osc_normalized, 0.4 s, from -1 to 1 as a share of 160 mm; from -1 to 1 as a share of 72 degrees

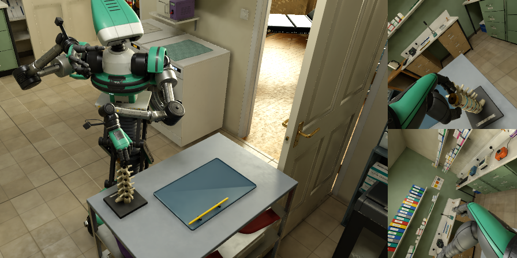R 512 45 701, 27 96 10, 94 -24 -24, 96, tips 15 -12 123, 21 106 124, 4 106 125, -13 107 122, -28 104 102. L 533 109 246, -1 0 -100, -72 -70 1, 39, tips 15 -20 124, 24 -74 126, 7 -74 125, -10 -40 66, -21 -39 60. Base. Camera 1652 445 1190, -83 -2 -56, -6 100 5

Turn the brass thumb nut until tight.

[0.000, 0.000, 0.000, 0.000, 0.000, 0.000, -1.00, 0.000, 0.000, 0.000, 0.000, 0.000, 0.000, 0.000, 0.000, 0.000, 0.000, 0.000, 0.000, 0.000, 0.000, 0.000, 0.003, 0.018, 0.009, 0.000, 0.000, 0.000, 0.31, 0.001, -0.028, -0.005, -0.003, 0.029, -0.006, 0.000, 0.010, 0.000, 0.000, 0.000, -0.007, 0.000, 0.000, 0.000, 0.000, 0.000, 0.000]
